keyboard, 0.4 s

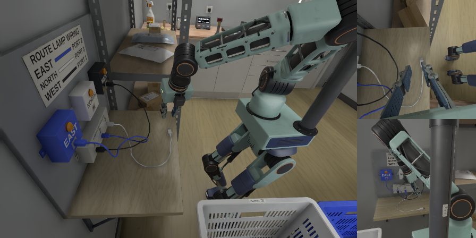R -7 428 573, -14 92 38, 94 1 33, 30. Base. Camera 1426, 5 62 78, 100 -7 0

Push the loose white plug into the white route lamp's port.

> d9 f54 w9 i1 e9
